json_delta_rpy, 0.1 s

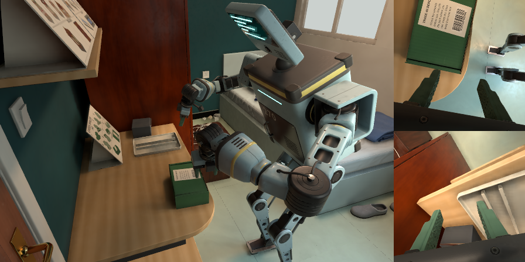R 421 -453 877, 20 -33 -92, 33 91 -26, 55. L 469 105 927, -4 -33 -94, -99 10 1, 60. Base. Camera 709 795 1517, -25 -84 -49, -95 31 -3

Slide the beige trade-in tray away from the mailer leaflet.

{"right": {"position": {"x": -9.2, "y": 2.6, "z": 5.2}, "grip": 0.55}}
